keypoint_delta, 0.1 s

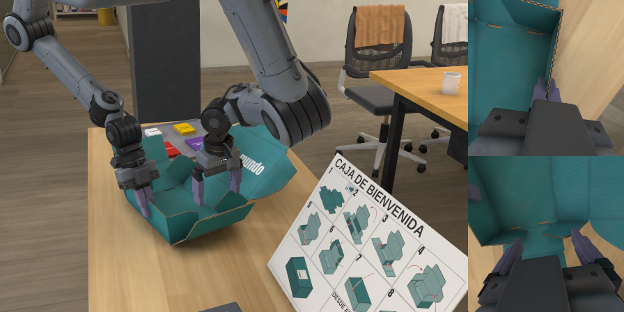R -31 599 1087, -2 99 10, 82 -4 56, 94. L -204 659 1100, 28 93 -23, -82 11 -56, 7. Base. Camera 706, 1 42 91, 100 -2 0

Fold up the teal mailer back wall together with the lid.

R480511484498495496490503492 L500508500505499503493501495 B500500500
